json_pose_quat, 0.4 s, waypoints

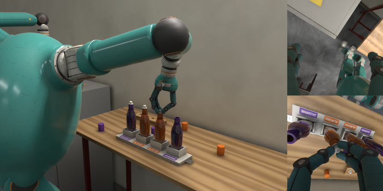R 358 -319 175, -1 19 -98, -35 92 18, 2, tips 0 -9 144, 12 12 146, -12 9 146. L 256 431 295, -1 0 -100, 49 -87 0, 126, tips 0 75 145, 12 -74 147, -12 -74 147. Base. Camera -402 -961 501, 69 67 -26, 70 -72 0
{"right": {"position": [0.358, -0.319, 0.175], "rotation": [0.014, -0.177, 0.979, 0.096], "gripper": 0.002, "thumb": [0.000, -0.009, 0.144], "index": [0.012, 0.012, 0.146], "middle": [-0.012, 0.009, 0.146]}, "left": {"position": [0.256, 0.431, 0.295], "rotation": [0.001, -0.967, -0.256, 0.004], "gripper": 0.126, "thumb": [0.000, 0.075, 0.145], "index": [0.012, -0.074, 0.147], "middle": [-0.012, -0.074, 0.147]}, "base": [0.000, 0.000, 0.000]}

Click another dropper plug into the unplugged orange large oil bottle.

{"right": {"position": [0.357, -0.320, 0.168], "rotation": [0.011, -0.181, 0.979, 0.094], "gripper": 0.000, "thumb": [0.000, -0.008, 0.143], "index": [0.012, 0.009, 0.145], "middle": [-0.012, 0.008, 0.145]}, "left": {"position": [0.258, 0.429, 0.296]}}
